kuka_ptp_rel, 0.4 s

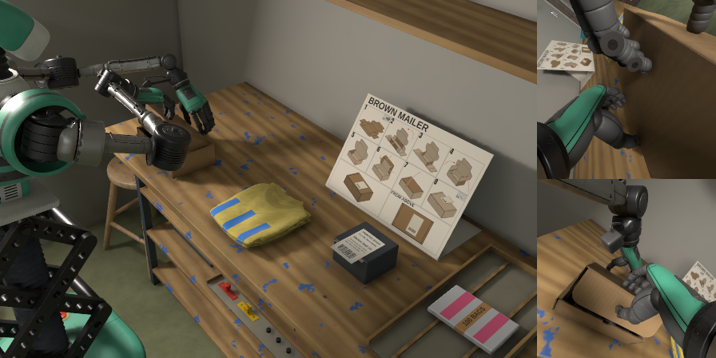R joints 75 24 -79 117 22 -101 87, 484 12 148, 23 -1 -97, 97 -13 23, 41, tips 16 21 124, 21 76 125, 4 77 125, -12 74 122, -27 76 109. L joints 74 13 -62 53 89 -69 -70, 611 -4 69, 16 -1 -99, 9 100 0, 69, tips 15 -5 124, 20 -88 125, 4 -88 125, -12 -89 121, -28 -91 109. Torso joints 245. Base. Camera -390 -1398 1060, 56 59 -58, 72 -69 0

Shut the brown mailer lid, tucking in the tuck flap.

R: PTP_REL {A1 -0.53, A2 -0.18, A3 -9.07, A4 2.12, A5 -16.19, A6 -0.86, A7 5.50}
R: GRIP(31.8)
R: SET_thumb({thumb_x -0.8, thumb_y 2.2, thumb_z -0.1})
R: SET_index({index_x 0.1, index_y -3.2, index_z -0.2})
R: SET_middle({middle_x 0.0, middle_y -1.8, middle_z -0.1})
R: SET_ring({ring_x 0.0, ring_y -1.4, ring_z 0.0})
R: SET_little({little_x 0.0, little_y -2.8, little_z 0.1})
L: PTP_REL {A1 0.01, A2 -0.03, A3 0.00, A4 -0.07, A5 0.01, A6 -0.01, A7 -0.03}
L: GRIP(69.0)
